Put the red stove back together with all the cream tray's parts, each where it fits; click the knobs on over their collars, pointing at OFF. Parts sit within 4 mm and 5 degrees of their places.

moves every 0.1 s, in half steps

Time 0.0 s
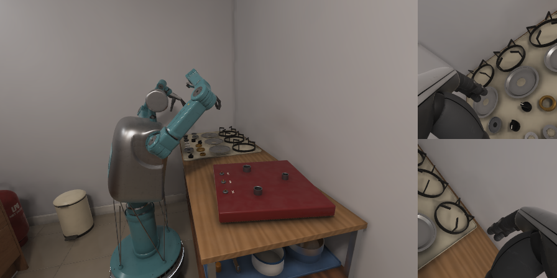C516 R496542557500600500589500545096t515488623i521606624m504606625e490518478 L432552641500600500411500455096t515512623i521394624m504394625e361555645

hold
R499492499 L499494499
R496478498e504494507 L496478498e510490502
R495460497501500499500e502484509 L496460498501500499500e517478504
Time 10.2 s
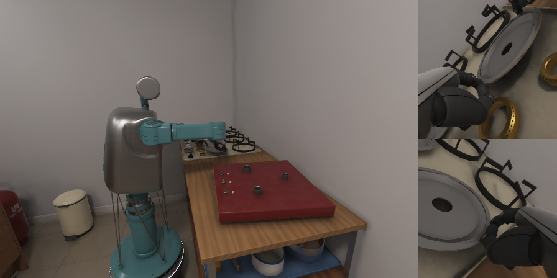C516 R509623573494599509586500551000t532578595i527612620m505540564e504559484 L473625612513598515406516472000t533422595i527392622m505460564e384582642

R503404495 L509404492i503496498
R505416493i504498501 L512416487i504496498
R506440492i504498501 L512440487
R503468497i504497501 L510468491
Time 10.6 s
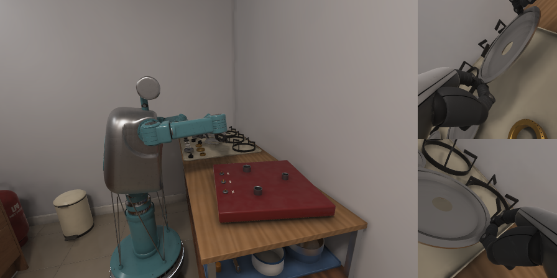C516 R510606571494599509586500551000t532578595i527611620m505540564e505550481 L475609610513598515406516471000t533422595i527392622m505460564e389577643

Ri504497501 L506486495i504496498
Ri504497501 L502496496i505495498
Ri505497502
Ri505496502
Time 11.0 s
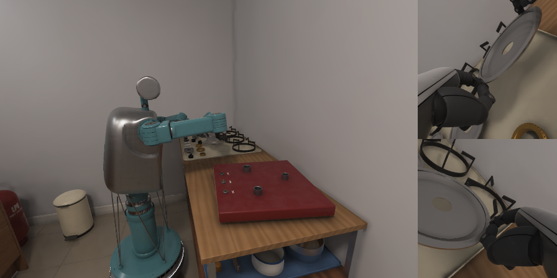C516 R511605571494599509586500551000t532578595i527611621m505540564e505549481 L475607610512598515406516471000t533422595i528391622m505460564e390577643

Ri505497501 Li505495498
Ri505497501 B500499499
R494498503 B500498497
Ri506498501 Li506495497 B499497496
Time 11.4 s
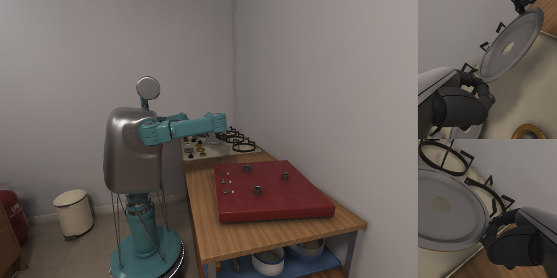C516 R511605570495599509586500550000t532578595i528610622m505540564e505549480 L476607610513598515406516471000t533422595i528391622m505460564e391577642

B499496495
Ri506498500 B499495495
Ri506499500 B499494494
Li506494497 B499494493
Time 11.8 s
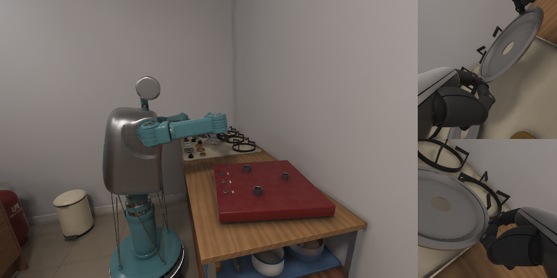C516 R513605565495599509587500549000t532578595i529610621m505540564e505549476 L478607606513598514405516473000t533422595i528391621m505460564e393577640

Ri505498500 B499494491
Ri505498500 B499493491
Ri505498500 B499492490
Ri505496501 B499491490
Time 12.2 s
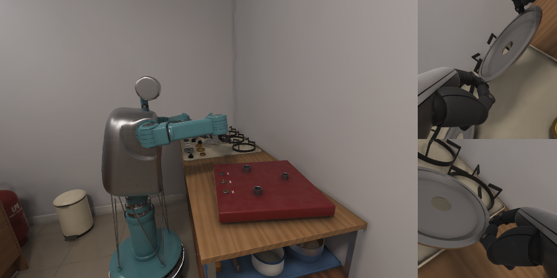C516 R515605558495599509589500546000t532578595i529612621m505540564e505549469 L482607600513598514404516475000t533422595i529391621m505460564e398577636

Ri504495501 B499491489
B498491489
B498491488
Ri504497501 B498490488
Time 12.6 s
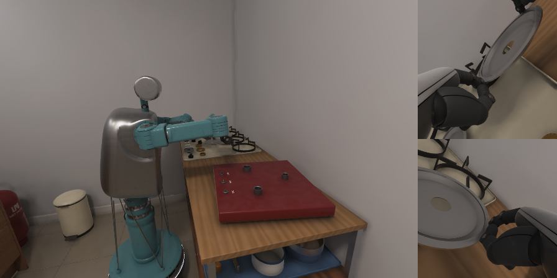C516 R518605549495599510590500543000t532578595i529609621m505540564e505549461 L486607592514598514404516479000t533422595i529391621m505460564e404577632

Ri504497501 B498490488
B498490488
B499489487
Ri505498501 B499489487
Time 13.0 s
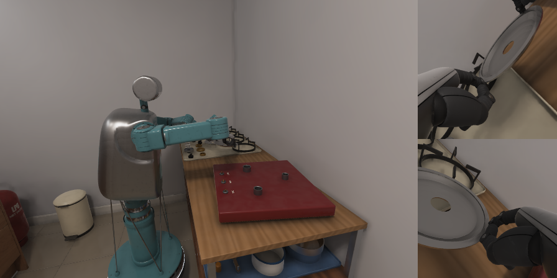C516 R521605540496599510592500539000t532578595i529609621m505540564e504549452 L491607584514598513403516483000t533422595i529391621m505460564e410577626

B498490487
B498490488
Ri505498500 B498490488
Li506494498 B498490488
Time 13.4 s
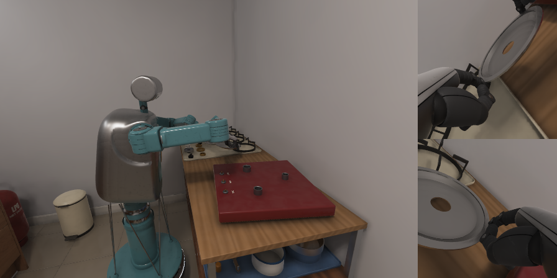C516 R524605530496599510593500536000t532578595i529609622m505540564e503549442 L495607575515598513402516486000t533422595i529391621m505460564e416577620

B499491489
B499491490
Li506493497 B499492490
B499492490
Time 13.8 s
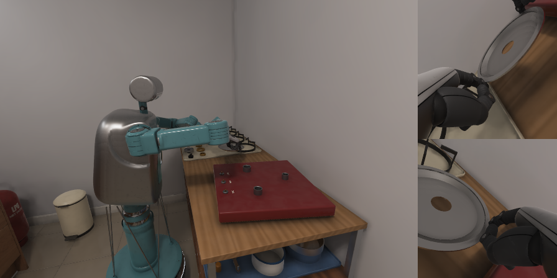C516 R526605521496599510595500533000t532578595i529610621m505540564e502549434 L498607567515598512402516490000t533422595i529389622m505460564e421577615

Li505495497 B499493491
Li505495497 B498493492
Li505496497 B499494493
Li505495497 B499495493
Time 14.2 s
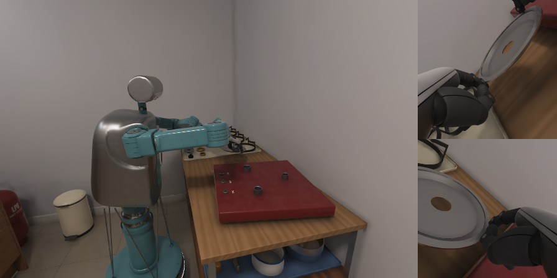C516 R527605514497599510595500530000t532578595i529610621m505540564e501549428 L501607561515598512402516492000t533422595i529389622m505460564e425577611

Li505494496 B499496494
B499496496
Li505495497 B500497497
B500498497
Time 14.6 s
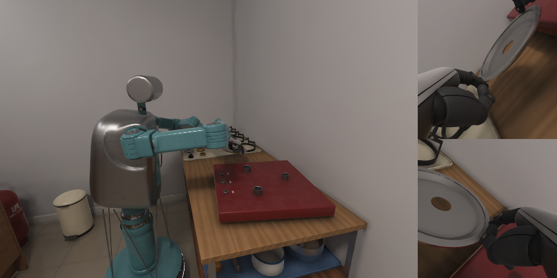C516 R528605510497599510596500529000t532578595i529610621m505540564e501549425 L502607558516598512402516494000t533422595i529389621m505460564e427577609

hold
B500498498
B499494493
B498489487
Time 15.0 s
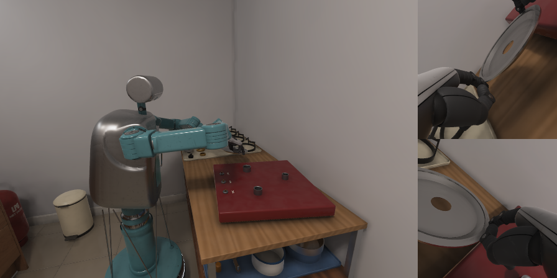C516 R528605508497599510596500528000t532578595i529610621m505540564e500549422 L503607555516598511401516495000t533422595i529390621m505460564e429577607

Ri505497501 B498490488
hold
hold
Li505496498
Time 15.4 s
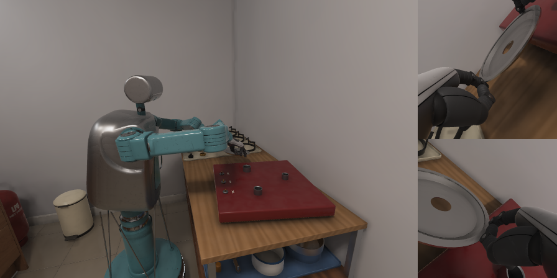C516 R529605502497599510597500525000t532578595i529610621m505540564e499549417 L505607550516598511401516497000t533422595i529390621m505460564e432577603

hold
Ri505498501
hold
hold
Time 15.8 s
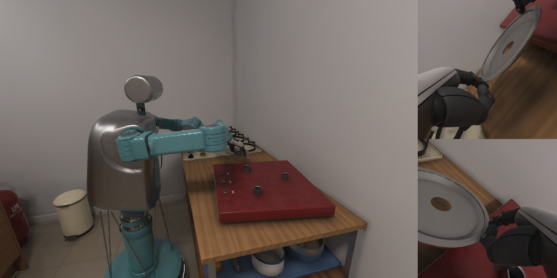C516 R529605502497599510597500526000t532578595i529610622m505540564e499549417 L505607550516598511401516497000t533422595i529390621m505460564e431577604

Ri505499500
Li506495498
hold
hold
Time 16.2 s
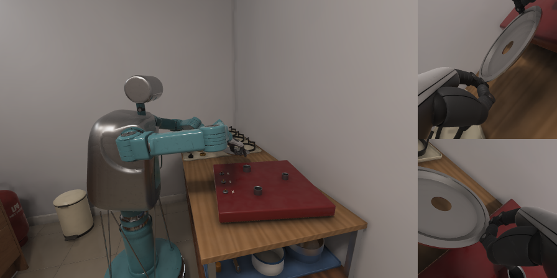C516 R529605502497599510597500526000t532578595i529612621m505540564e499549417 L505607550516598511401516497000t533422595i529390621m505460564e431577604

hold
R508496488500496500500 L516496475
R522492464500498500500i505497500 L532492455500506500500
R536492444501500501500 L549492435500508500500i505495498
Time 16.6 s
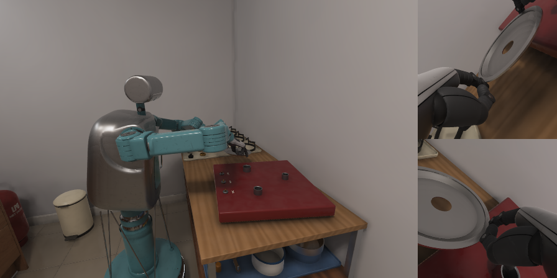C516 R532604498497599510597500525000t532578595i529611621m505540564e499549414 L508607546516598511401516498000t533422595i529390622m505460564e436578601

R542492433503500500500i505496501 L557492425500508500500
R546492429501500499500i505495501 L560492420500510497500i505495497
R547492426500500500500 L561492418500510497500i505494497
R548492428500500500500 L561494418e565494431
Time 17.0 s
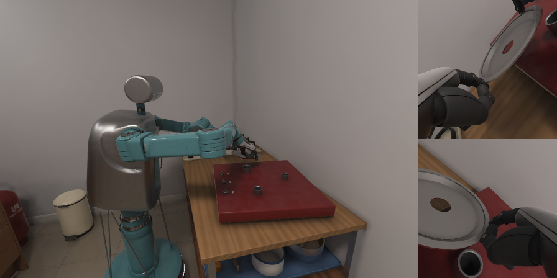C516 R542603482497599511598500521000t532578595i529609621m505540564e497549401 L520606531516598510401516501000t533422595i529391622m505460564e451580588

R548494428500500500500i504496501 L561494418499508499500i505494497
R548496428500500500500i505498501 L560494417499510499500i505494496
R548496428501500499500 L560496417499510499500
R548496428501500499500i505498501 L563494417500510497500i504495497
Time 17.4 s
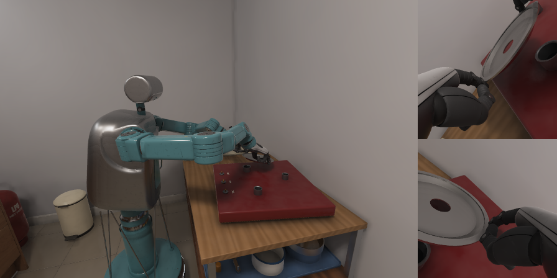C516 R553602465498599511598500517000t532578595i529609622m505540564e493549392 L533605515516598509401516505000t533422595i529389621m505460564e463579573

R546498429500500500500 L560496417500510497500
R546500429500500500500i505498500 L560498417500510497500i504496498
R546500429501500499500 L560500417499510499500i505496498e532478415
R548500430501500499500 L558500418e527474414
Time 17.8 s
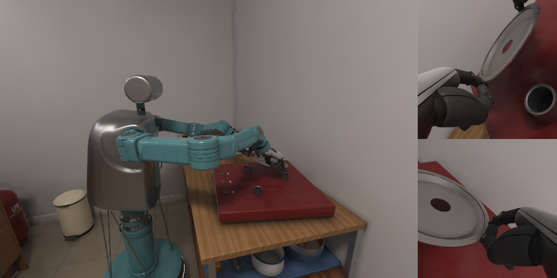C516 R564602449498599511599500514000t532578595i529609621m505540564e491551386 L546605500516598509402515509000t533422595i528390621m505460564e471576555

R545502436499500499500 L555500424500508497500i505496498e519476413
R535504450499500499500 L545502436500508497500e514474429
R525502465i504498501 L532502452i505497499e508472449
R512500484 L517500471497506497500e504482475
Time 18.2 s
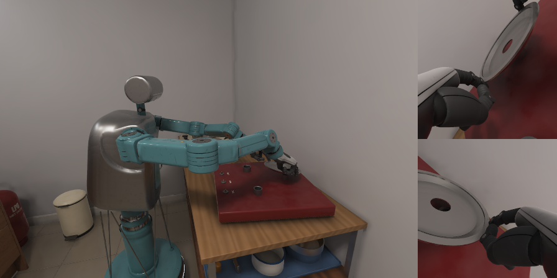C516 R572603436498599511599500511000t532578595i529610621m505540564e490552385 L556606488516598509402515511000t533422595i529390621m505460564e474570540

hold
Li505496498
Li505495498
hold
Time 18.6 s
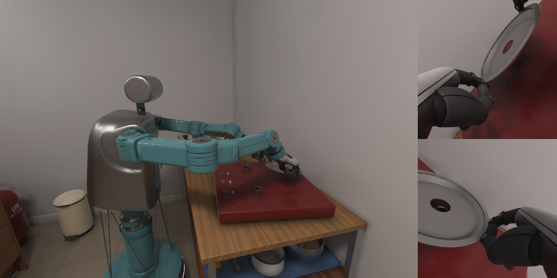C516 R573603435499599511599500511000t532578595i529610622m505540564e490552384 L557606487517598508402516512000t533422595i529391622m505460564e474569539

R497500508i504498500
Li505495497
R500504508 L502500493i505494497
R507520505 L508516491e501498489
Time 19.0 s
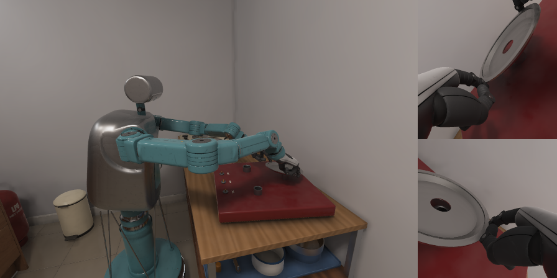C516 R573603435499599511599500511000t532578595i529610621m505540564e490552385 L557607487517598508402516512000t533422595i529391622m505460564e474569539

R512534505 L515534489i504494497e501496483
R510538505 L512536489e501496486
R503534506 L506530492e502496493
R497528508 L500526492
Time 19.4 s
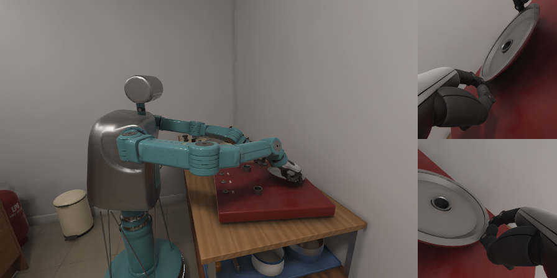C516 R575611435499599511599500511000t532578595i529610621m505540564e491556386 L559614486517598508402516512000t533422595i529390621m505460564e475569537

R497526508i504499501 L499524493i504496498
R498516510 L499516493
R498506510
Ri504499500
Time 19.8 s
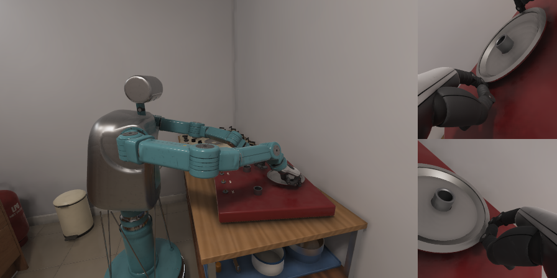C516 R575614435499599510599500511000t532578595i529610622m505540564e491557387 L559617486518598508402517512000t533422595i529390621m505460564e474570537

Ri504498500
R498498507 L499500496
R503498497i504499500 L496500504
R506498489i504499500 L492500512
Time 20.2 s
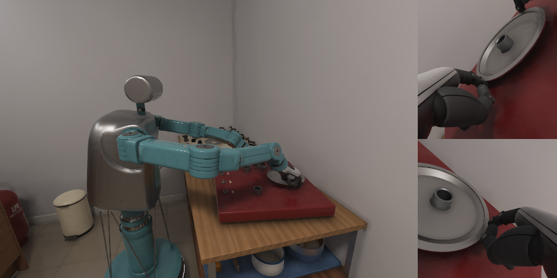C516 R576614434499599511599500512000t532578595i531609622m505540564e491557387 L558617487518598508402517513000t533422595i531388620m505460564e474570538

R508498485 L492500518i503498499
R507498483i501500500 L493500517
R503500489i497501500 L497500511i498502501
R500496497 L497496505i496503502
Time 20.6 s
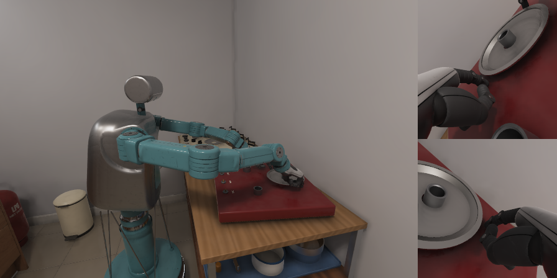C516 R577614431499599511599500513000t532578595i531610622m505540564e491558386 L557617490518598508402517513000t533422595i532387620m505460564e474571542

R498474504 L494480511i496503502
R495452515499498499500i499500500 L487464525500498500500i498502501
R482448546497490497500i499500500 L470468554500494497500e495486569
R469460576496482493500 L455482578500490497500
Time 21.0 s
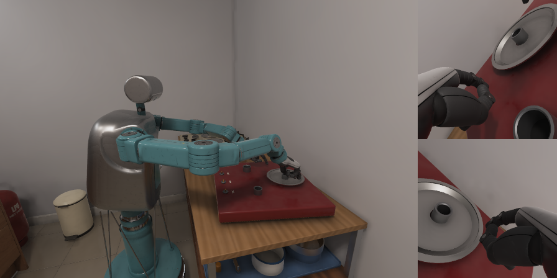C516 R574605438500600510598498518000t532578595i529610622m505540564e491554386 L553611498519598508402518510000t533422595i529390621m505460564e473569551

R462478596495478491500e508482515 L447494591499490499500
R462492598496478493500e511486525 L447498591499490499500
R462500598496478493500 L448500592499488499500
R459502598496478490500 L447500593500488497500
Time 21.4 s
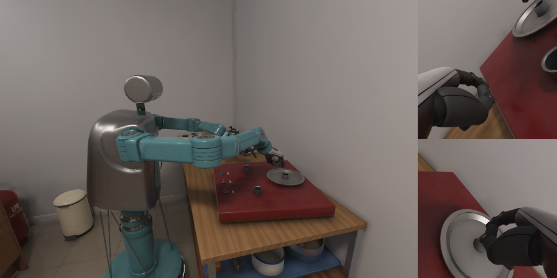C516 R566603459505600506594493534000t532578595i529610622m505540564e493551391 L541610517521597509402521502000t533422595i529390621m505460564e466570572

R459508598498478491500 L445506592500490497500
R460510600498480491500 L448506592500490497500e444500582
R460512600498480491500 L447506593499488499500e439496576
R461514597498478491500 L447504593499488499500e432496571
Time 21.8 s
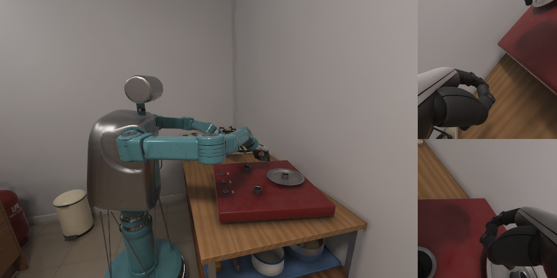C516 R557606480511599506587487548000t532578595i529610622m505540564e496552400 L529611537523597510403523494000t533422595i529390621m505460564e454571589

R461514597499478490500 L447506591500490497500e428496567
R461516597499478490500 L447508591500490497500e424494562
R461516597499478490500 L447508591500490497500e419492556
R462516596499480490500 L447506591500488497500e415486552
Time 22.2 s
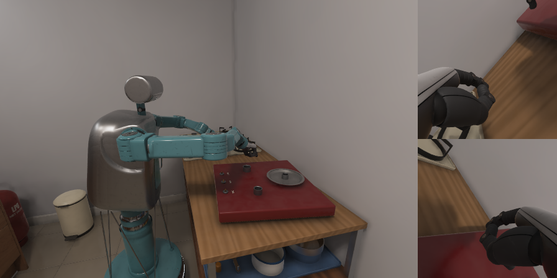C516 R549609501517598507577482562000t532578595i529610622m505540564e499555412 L518613556525596512404526487000t533422595i529390621m505460564e437570603

R461518594499480490500 L447506591500488497500
R459518595502480490500 L447508591500490497500
R461518597502480490500 L447508591500490497500
R461520597502480490500 L447510591500490497500
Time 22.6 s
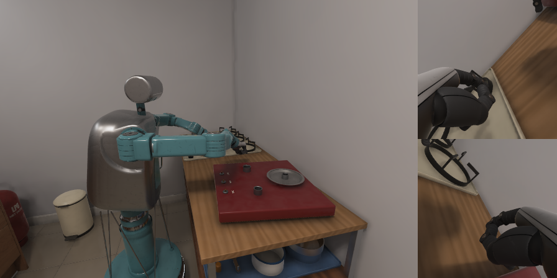C516 R540613522523597510565477572000t532578595i529610622m505540564e499558426 L506614576526595514406529480000t533422595i529390621m505460564e417566611

R461520594502480490500 L448510592500490497500
R461520594502480490500 L448510589499490496500
R462518596503480489500 L448510589499488496500
R462518596503478489500e473540572 L447512591500490497500
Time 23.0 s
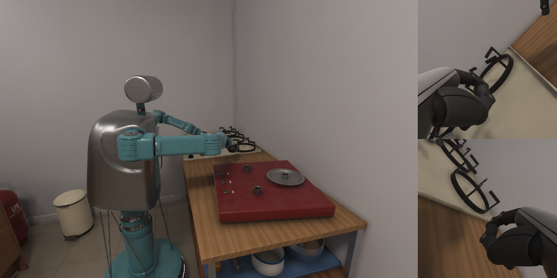C516 R532617543528595516551471581000t532578595i529610622m505540564e495563443 L494616595528595515409531472000t533422595i529390621m505460564e398560614

R462518593505480490500e465554569 L448512589500490497500
R463520587505482493500e462544569 L450512585500490497500
R472516571505486493500 L459510569500492497500
R480510550503490495500 L472508547501494499500
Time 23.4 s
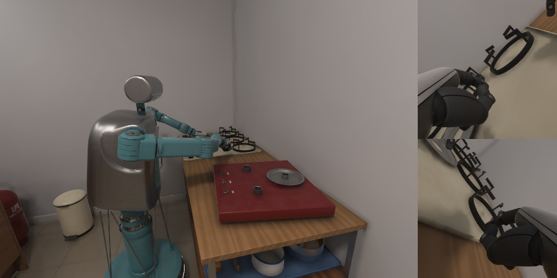C516 R525621560531593522540467586000t532578595i529610622m505540564e488571457 L485619612529594517412533467000t533422595i529390621m505460564e385553612

R490504525502494496500 L486504526
hold
L500500500
hold
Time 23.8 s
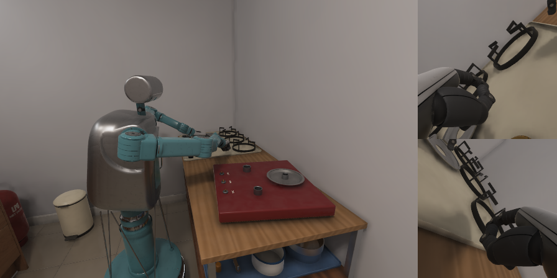C516 R524621562531592523538466586000t532578595i529610622m505540564e486571460 L483619614529594518412533466000t533422595i529390621m505460564e383552612

hold
hold
B500503500
B500512500
R500500503 B500525500
